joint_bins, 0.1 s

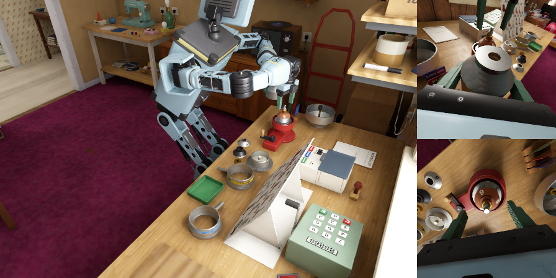R joints 125 16 -91 85 96 -92 -86, 530 -39 953, -1 -1 -100, 42 91 -1, 83. L joints 102 69 -99 136 12 -13 60, 436 113 922, 49 -81 -33, -85 -52 1, 85. Torso joints 386. Base. Camera 790 -1384 1687, -38 72 -58, 90 44 -3

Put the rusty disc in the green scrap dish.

127 127 128 127 127 128 128 192 128 128 128 128 128 128 128 162 128 128 128 128
